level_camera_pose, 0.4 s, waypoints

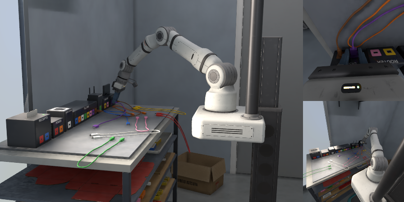R -222 389 2254, -34 93 9, -22 1 -97, 27. Base. Camera 434, 0 17 99, 100 0 0
R445597814466593509478501403027 B500500500

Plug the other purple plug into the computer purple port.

R446589813
